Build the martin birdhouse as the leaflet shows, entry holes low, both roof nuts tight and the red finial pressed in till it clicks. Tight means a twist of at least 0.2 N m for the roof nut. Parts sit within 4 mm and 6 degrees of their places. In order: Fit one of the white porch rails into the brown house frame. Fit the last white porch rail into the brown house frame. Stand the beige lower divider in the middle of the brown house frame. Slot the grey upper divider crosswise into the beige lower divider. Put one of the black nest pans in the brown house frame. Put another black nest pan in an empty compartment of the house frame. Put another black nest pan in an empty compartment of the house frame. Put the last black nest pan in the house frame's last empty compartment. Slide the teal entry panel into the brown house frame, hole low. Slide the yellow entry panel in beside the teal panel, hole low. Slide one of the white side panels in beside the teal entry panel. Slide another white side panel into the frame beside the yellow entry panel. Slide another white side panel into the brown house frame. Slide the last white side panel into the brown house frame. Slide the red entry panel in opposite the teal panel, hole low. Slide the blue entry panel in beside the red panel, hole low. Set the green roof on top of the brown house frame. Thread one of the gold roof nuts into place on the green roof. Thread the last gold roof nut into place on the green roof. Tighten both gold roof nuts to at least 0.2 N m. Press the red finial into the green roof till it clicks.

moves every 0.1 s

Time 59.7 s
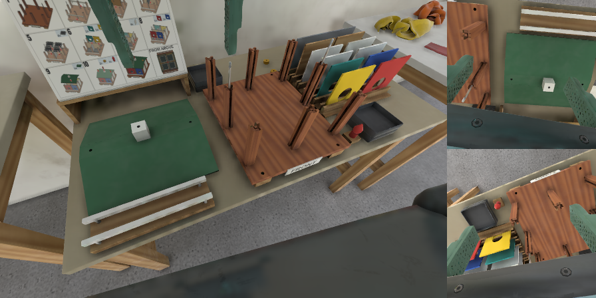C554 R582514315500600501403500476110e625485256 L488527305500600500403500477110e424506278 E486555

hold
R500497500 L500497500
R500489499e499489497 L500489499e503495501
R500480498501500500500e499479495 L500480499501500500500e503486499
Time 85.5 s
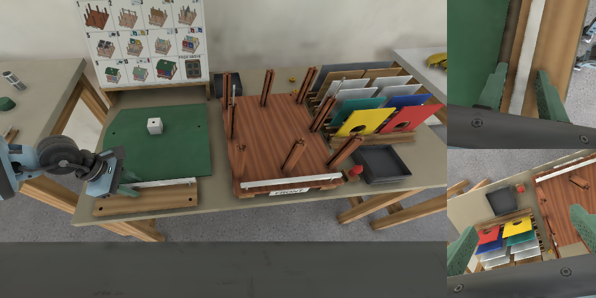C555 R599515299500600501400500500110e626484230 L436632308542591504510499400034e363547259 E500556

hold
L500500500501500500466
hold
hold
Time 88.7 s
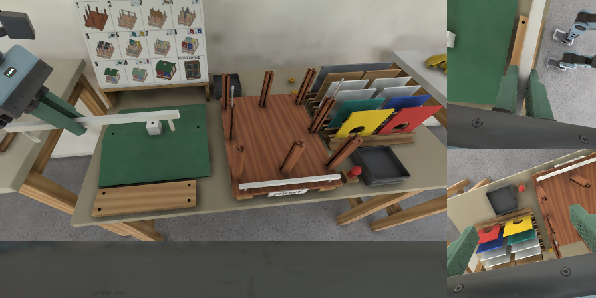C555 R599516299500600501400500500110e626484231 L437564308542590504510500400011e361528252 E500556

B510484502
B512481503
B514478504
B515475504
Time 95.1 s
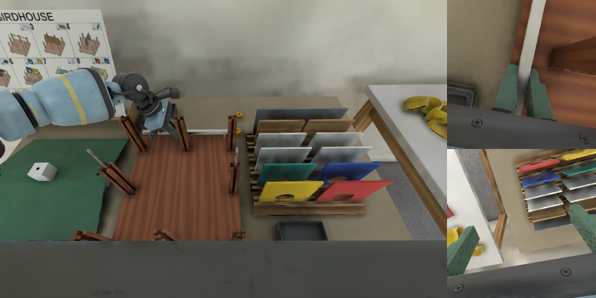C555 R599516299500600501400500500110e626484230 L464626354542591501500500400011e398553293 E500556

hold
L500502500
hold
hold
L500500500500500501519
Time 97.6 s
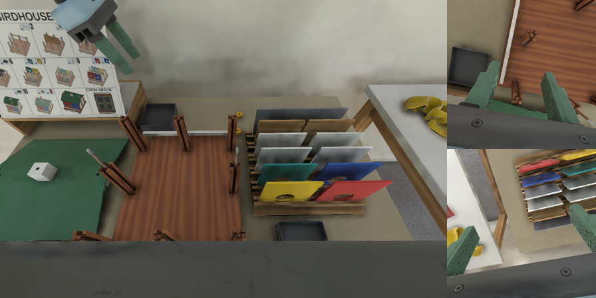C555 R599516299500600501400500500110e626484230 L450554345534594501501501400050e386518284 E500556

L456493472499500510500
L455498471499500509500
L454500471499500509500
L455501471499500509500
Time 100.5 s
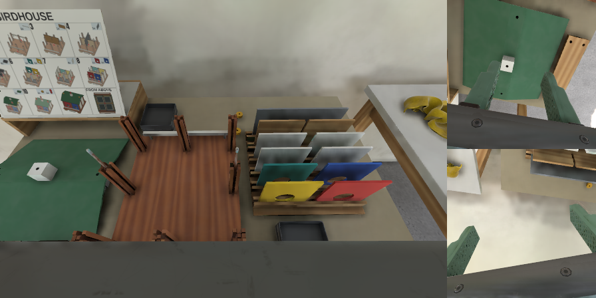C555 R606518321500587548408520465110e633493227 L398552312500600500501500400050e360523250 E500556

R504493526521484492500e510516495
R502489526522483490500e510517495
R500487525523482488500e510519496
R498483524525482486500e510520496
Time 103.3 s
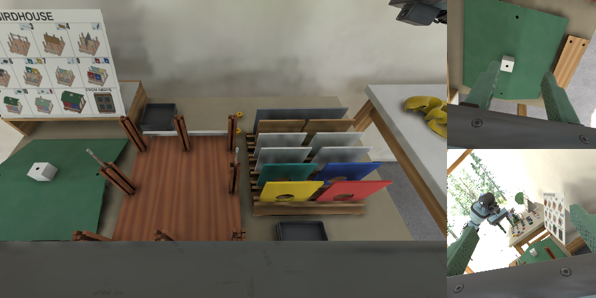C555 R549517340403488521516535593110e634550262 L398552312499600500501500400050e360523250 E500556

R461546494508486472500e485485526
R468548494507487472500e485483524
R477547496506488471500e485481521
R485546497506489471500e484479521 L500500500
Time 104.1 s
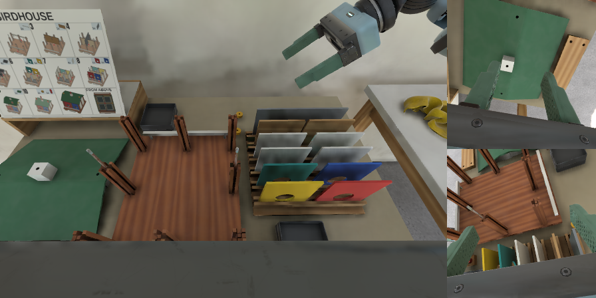C555 R536554339422563495502511599110e621534280 L398552312500600500501500400050e360523250 E500556

R518526506504495473500e487478509
R521520507504496474500e488479507
R523516508503497475500e487479507
R524510509503498477500e488481506
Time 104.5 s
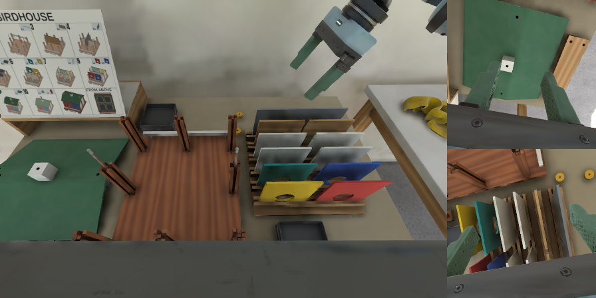C555 R547564342457590495499505600110e615525284 L398553312499600500501500400050e360523250 E500556

R524507508503499479500e490483503
R523503507503499481500e491484502
R522500507503499483500e492485501
R521499507503500485500
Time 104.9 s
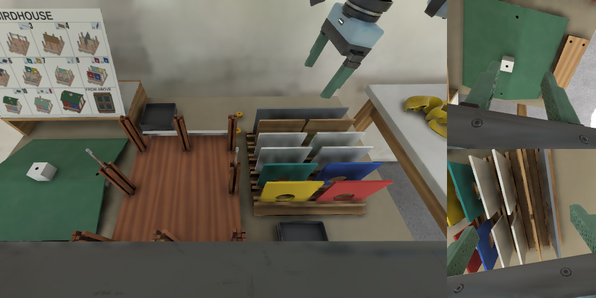C555 R557564345484599498498502600110e611517285 L398552312500600500501500400050e360523250 E500556

R518496506502501487500
R515497504501501490500
R512497503501500492500
R509498503501500494500
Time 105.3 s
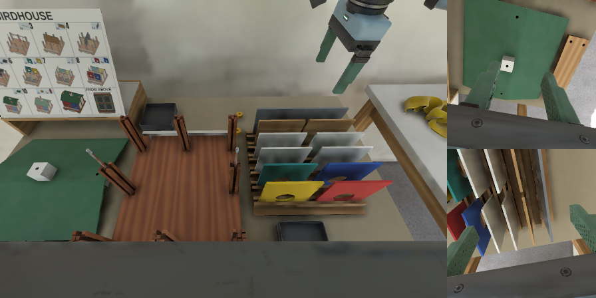C555 R563563347498600500499500600110e609514285 L398552312500600500501500400050e360523250 E500556

R505498502501500496500
hold
hold
R500504500
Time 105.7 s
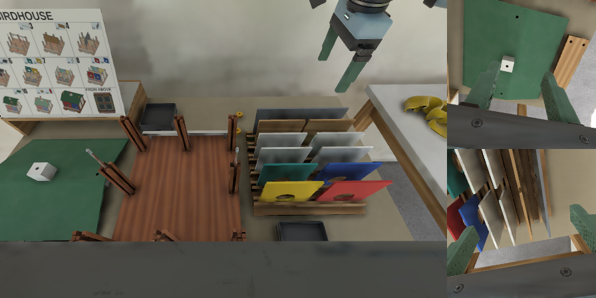C555 R564563347501600501499499600110e608513285 L398552312500600500501500400050e360523250 E500556

R500510500500500500460
R500526500500500500460e502506501
R500540499500500500460
R500546499500500500460
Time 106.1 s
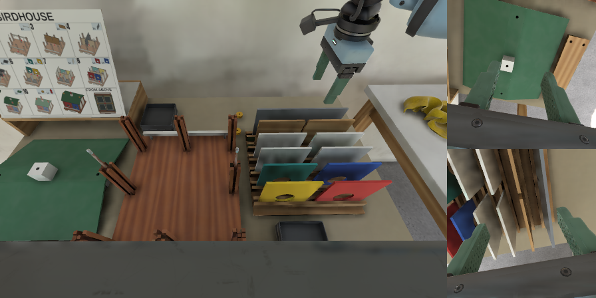C555 R564577347501600501500499600075e609517286 L398552312500600500501500400050e360523250 E500556

R500545500500500501460
R500538500500500501465
R500530500
R499516500
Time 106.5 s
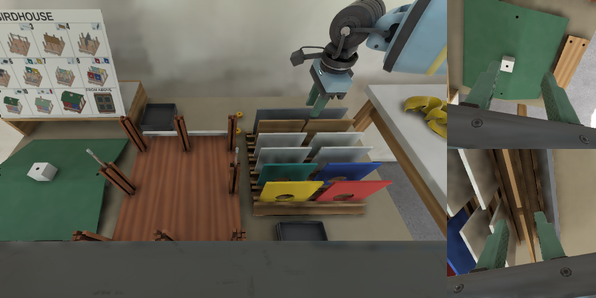C555 R564592347500600500500500600033e610525287 L398552312500600500501500400050e360523250 E500556

R499505500
hold
hold
R502513499
R503527498
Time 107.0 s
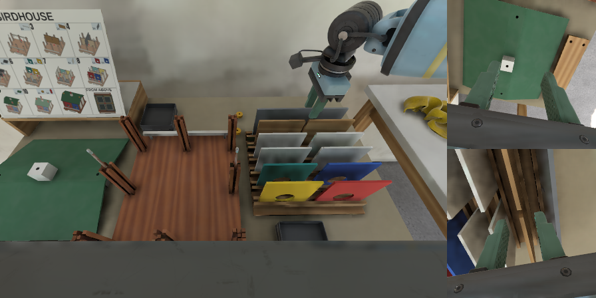C555 R564594347500600501500499600033e610527288 L398552312500600500501500400050e360523250 E500556

R503533498
R501530500500501501500e498511503
R500525500
R499518500500500500500
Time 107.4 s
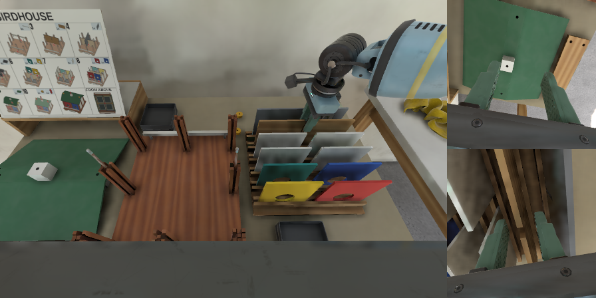C555 R565607347500600500500500600033e610532289 L398552312500600500501500400050e360523250 E500556

R500509500
hold
hold
R500500500500500500468
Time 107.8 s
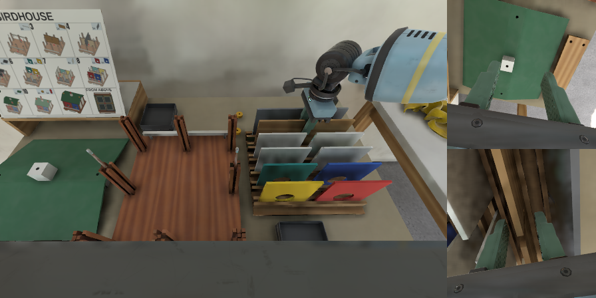C555 R565610347500600500500500600033e610533289 L398552312500600500501500400050e360523250 E500556

hold
hold
hold
hold
hold
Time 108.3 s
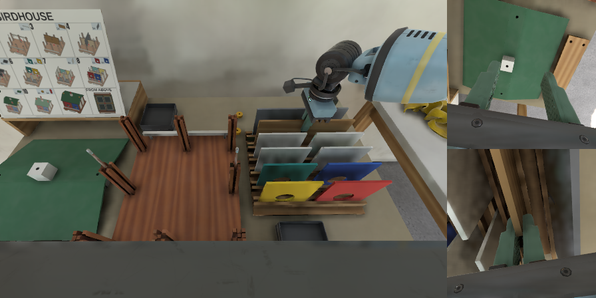C555 R565610347500600500500500600006e610533289 L398552312500600500501500400050e360523250 E500556

R500497500
R500486500
R500472500
R500460500
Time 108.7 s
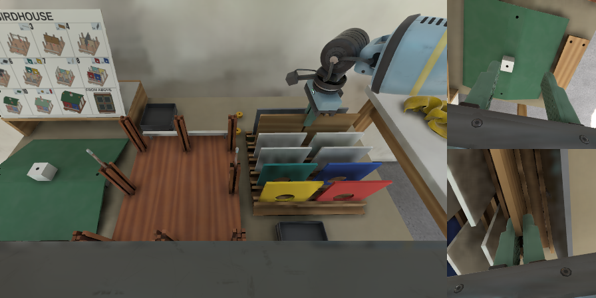C555 R565602346500600500500500600006e610531288 L398552312500600500501500400050e360523250 E500556

R500452500
R500450500
R499449500e499476496
R496449499e496473495
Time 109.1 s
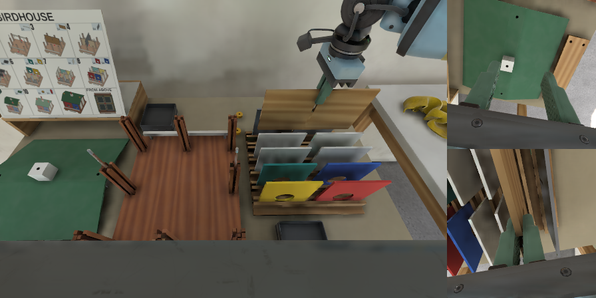C555 R564580347500600500500500600006e611522286 L398553312500600500501500400050e360523250 E500556

R492450497e493476498
R484454493
R475456491
R466468487
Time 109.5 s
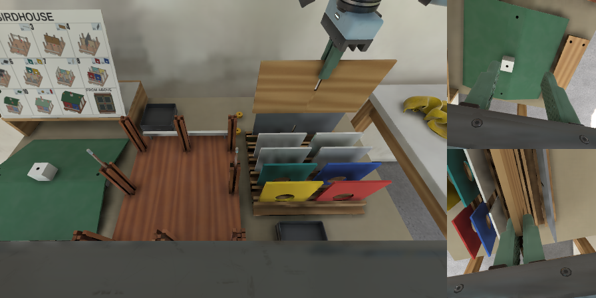C555 R556560343500600500500500600006e607512286 L398552312500600500501500400050e360523250 E500556

R459477484
R454487482
R453494481e476488507
R453498481e474489507
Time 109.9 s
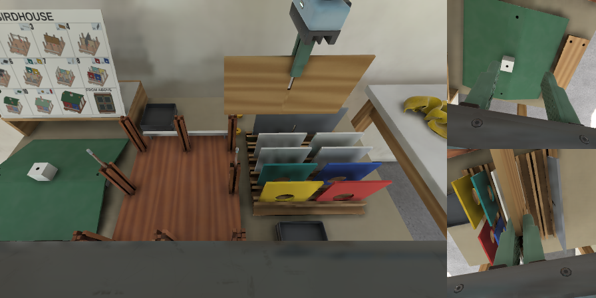C555 R536554335500600500500500600006e597506289 L398552312499600500501500400050e360523250 E500556

R452499481e473491507
R452500481
R452499481
R452500480500500500500
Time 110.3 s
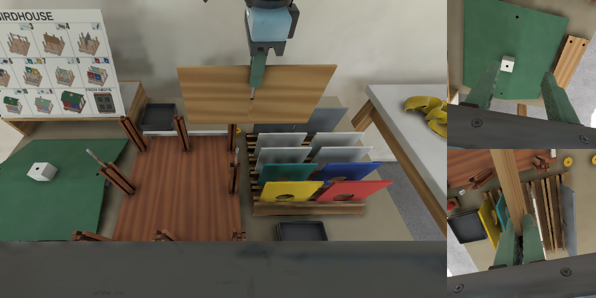C555 R517554328500600500500500600006e584503292 L398552312500600500501500400050e360523250 E500556

R452500481
R452500481
R452500481e460494501
R453500481
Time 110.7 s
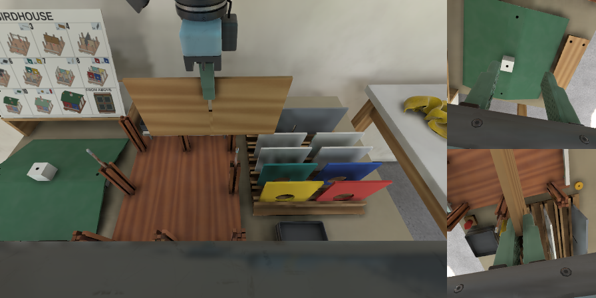C555 R495554320501600500500500600006e567501294 L398552312499600500501500400050e360523250 E500556

R453500481
R454500481
R458501483
R469509487
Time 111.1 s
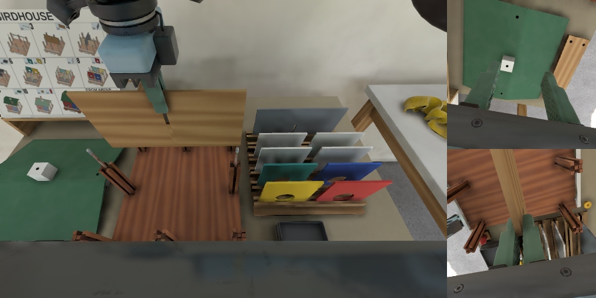C555 R475555312501600500500500600006e549501293 L398552312499600500501500400050e360523250 E500556

R481516492
R492512497
R498504499
hold
hold
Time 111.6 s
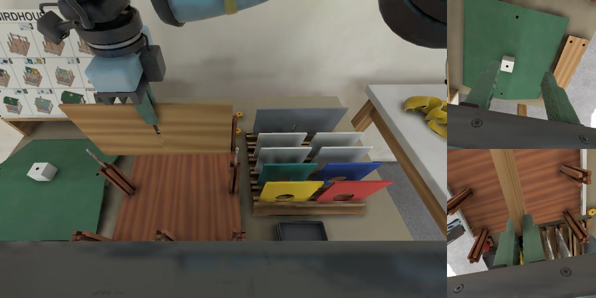C555 R470559310501600500500500600006e544503293 L398552312500600500501500400050e360523250 E500556

R503502491
R504505483
R503506486
R502506492
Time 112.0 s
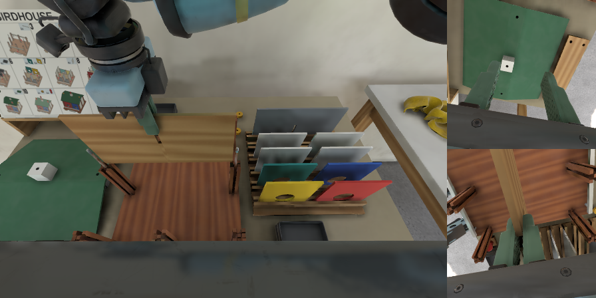C555 R471561305500600501500499600006e546502293 L398552312500600500501500400050e360523250 E500556

R501506497
R500506500e500500500
R500507500
R500509499
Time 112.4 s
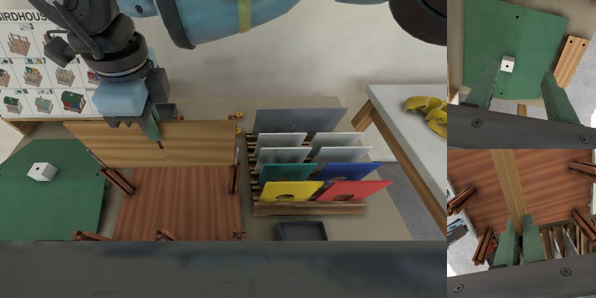C555 R471564305501600500500500600006e546503293 L398552312500600500501500400050e360523250 E500556

R500515499
R500522500
R500530500
R500537500
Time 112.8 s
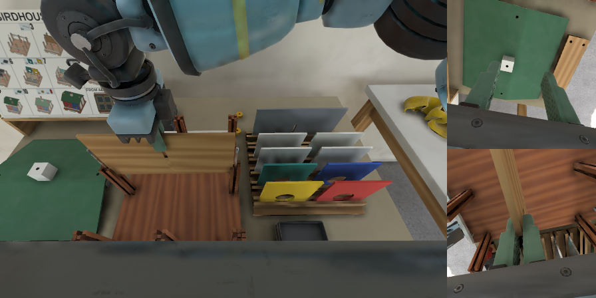C555 R471574305501600500500500600006e545507295 L398552312500600500501500400050e360523250 E500556

R500541500
R500541499e495518505
R500539499e495517504
R500535499e496517504
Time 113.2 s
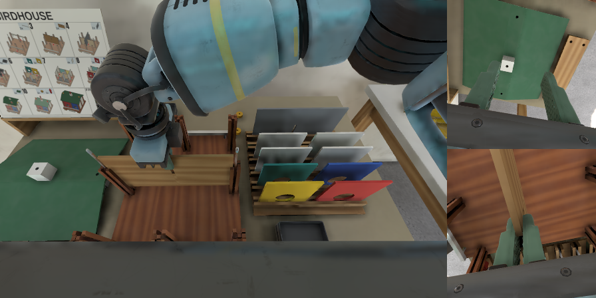C555 R471592305501600501500499600006e543515298 L398552312500600500501500400050e360523249 E500556

R500527499499499501500e497514503
R500519499
R500510499500500500500
hold
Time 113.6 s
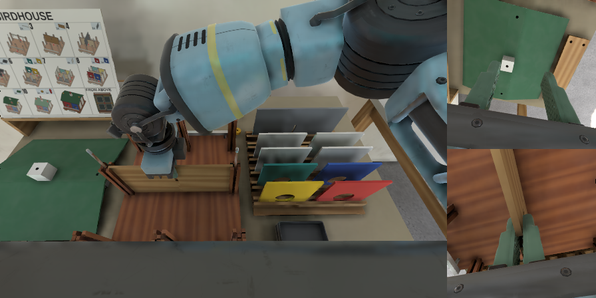C555 R471601305500600500500500600006e542520299 L398552312500600500501500400050e360523249 E500556

hold
R500500499500500500524
hold
hold
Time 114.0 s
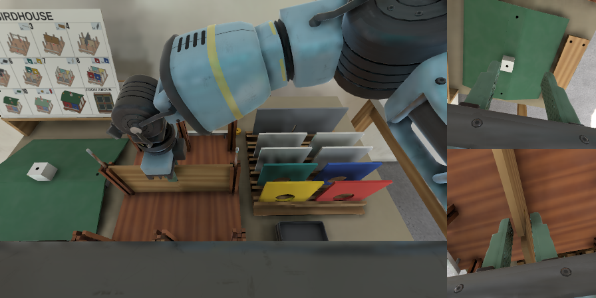C555 R471601304500600500500500600023e542520299 L398552312500600500501500400050e360523250 E500556

R500500500
R500497500
R500485500
R501471501
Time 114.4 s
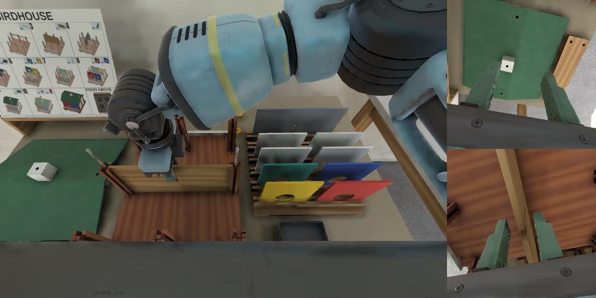C555 R471597304500600500500500600030e543519298 L398552312500600500501500400050e360523249 E500556

R505461504
R511457507
R522461513
R533470519
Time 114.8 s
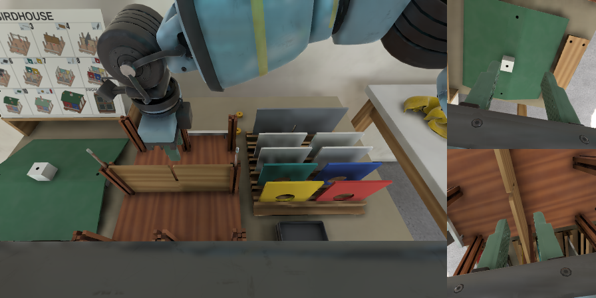C555 R477581308500600501500499600030e550510297 L398552312500600500501500400050e360523250 E500556

R541483523
R545493526e539497501
R546499527e538498499
R546500527500500499503
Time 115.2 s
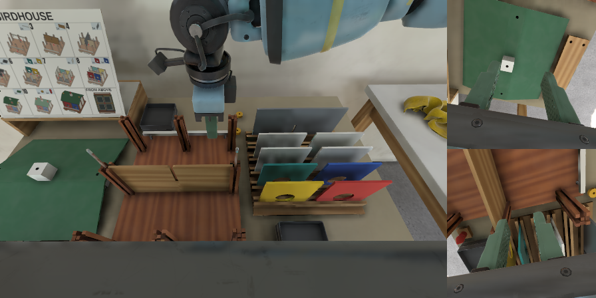C555 R498576319500600500500500600030e568508297 L398552312500600500501500400050e360523250 E500556

R546500526
R546500526
R546501527
R547500527
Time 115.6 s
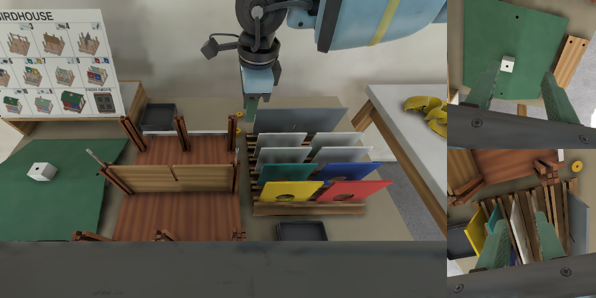C555 R519576331500600500500500600033e584510296 L398552312500600500501500400050e360523250 E500556

R546500526
R546500526e525503492
R546501527
R546500527
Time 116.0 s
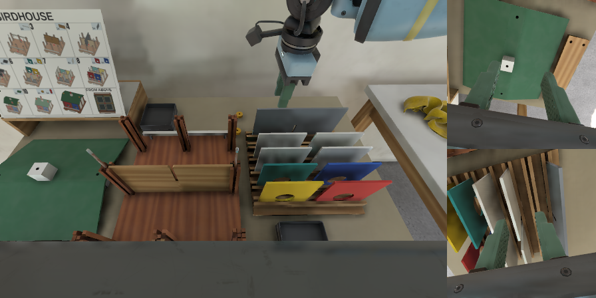C555 R537576341500600500500500600033e595513292 L398552312500600500501500400050e360523250 E500556

R546501526
R546500526
R546503526
R544508525
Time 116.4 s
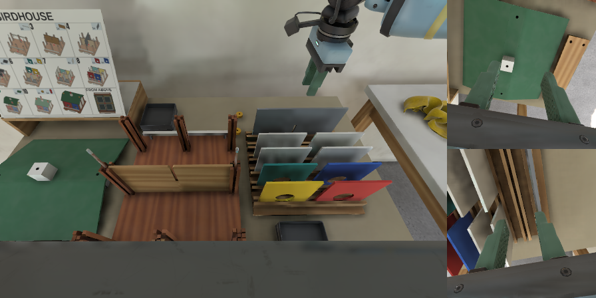C555 R560578353500600500500500600033e602517290 L398552312500600500501500400050e360523250 E500556

R537520521
R528530516
R516533509e500514504
R506530504
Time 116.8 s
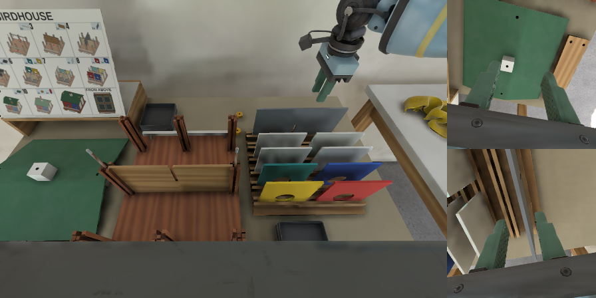C555 R571590359500600500500500600033e604524291 L398552312500600500501500400050e360523249 E500556

R500518501
hold
hold
hold
hold
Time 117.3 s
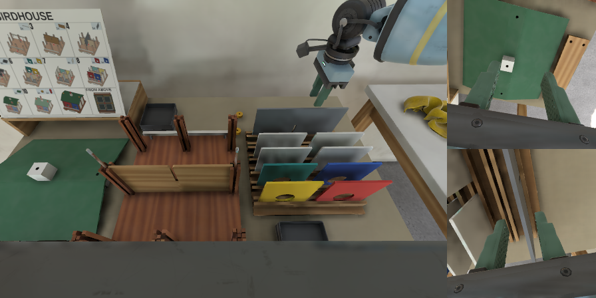C555 R571593359500600500500500600033e604526292 L398552312500600500501500400050e360523250 E500556

Re503510500
Re504515500
Re503516501
Re503515500
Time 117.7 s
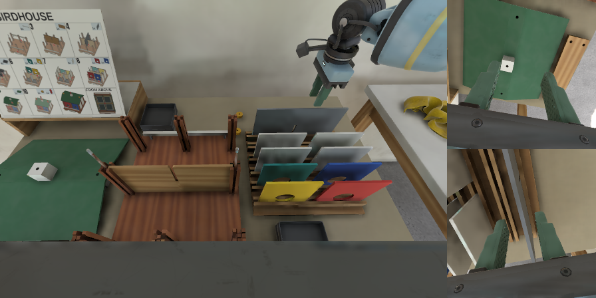C555 R571593359500600500500500600033e605531291 L398552312500600500501500400050e360523250 E500556

Re503515499
Re501512500
hold
hold
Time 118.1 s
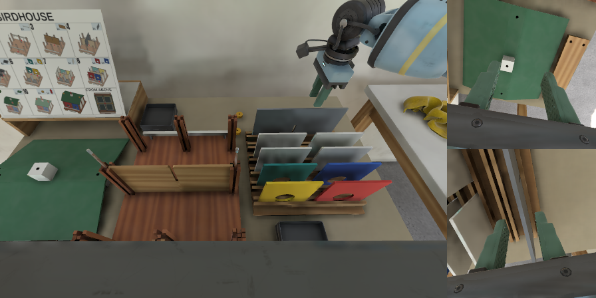C555 R571593359500600500500500600033e606536291 L398552312500600500501500400050e360523250 E500556

hold
R500513500
R500526500
R500531499
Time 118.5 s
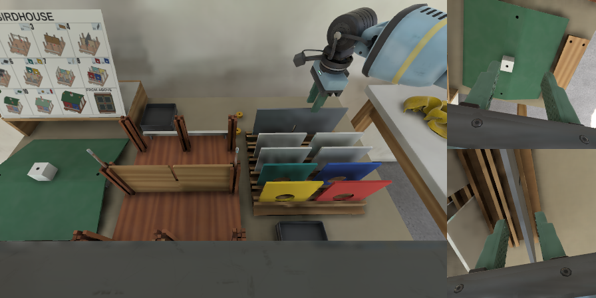C555 R571601359500600500500500600033e606539292 L398552312500600500501500400050e360523250 E500556

R500528500
R500523499
R500517499
R500509500
